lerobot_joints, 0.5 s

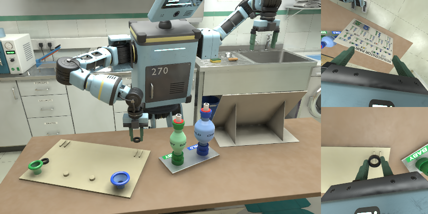R joints 102 55 -113 121 79 -72 85, 366 -253 85, 0 -1 -100, 28 96 -1, 34. L joints 8 130 22 105 133 -95 25, 340 391 460, 0 0 -100, 0 100 0, 110. Torso joints 504. Base. Camera 1298 -424 700, -86 27 -43, 30 95 -1
{"right_j1.pos": 102.0, "right_j2.pos": 54.9, "right_j3.pos": -112.6, "right_j4.pos": 121.3, "right_j5.pos": 78.6, "right_j6.pos": -71.6, "right_j7.pos": 84.7, "right_grip.pos": 31, "left_j1.pos": 8.0, "left_j2.pos": 129.5, "left_j3.pos": 22.2, "left_j4.pos": 104.6, "left_j5.pos": 132.6, "left_j6.pos": -94.6, "left_j7.pos": 25.4, "left_grip.pos": 100, "t1.pos": 503.5, "forward.pos": 0.0, "left.pos": 0.0, "turn_left.pos": 0.0}

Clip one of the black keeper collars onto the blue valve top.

{"right_j1.pos": 107.3, "right_j2.pos": 38.1, "right_j3.pos": -103.9, "right_j4.pos": 113.3, "right_j5.pos": 90.8, "right_j6.pos": -79.2, "right_j7.pos": 90.0, "right_grip.pos": 22, "left_j1.pos": 7.6, "left_j2.pos": 129.5, "left_j3.pos": 22.2, "left_j4.pos": 104.6, "left_j5.pos": 132.6, "left_j6.pos": -94.4, "left_j7.pos": 25.3, "left_grip.pos": 100, "t1.pos": 504.9, "forward.pos": -0.1, "left.pos": -0.1, "turn_left.pos": 0.0}
